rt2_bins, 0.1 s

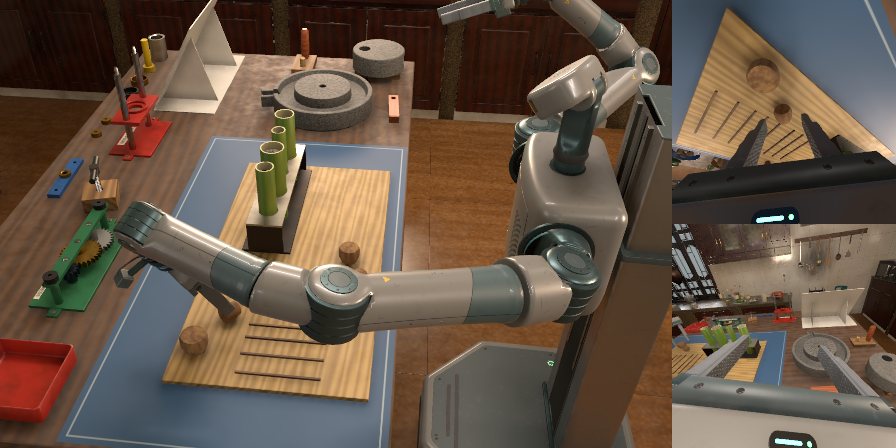R 310 -539 356, 94 14 -31, 6 -97 -25, 128. L 703 266 81, -28 -34 -90, 76 -65 1, 64. Base. Camera 335 1169 996, 12 -78 -61, -99 -14 0

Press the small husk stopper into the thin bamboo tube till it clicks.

0 128 128 128 128 128 128 0 126 126 118 129 128 129 128 128 128 128
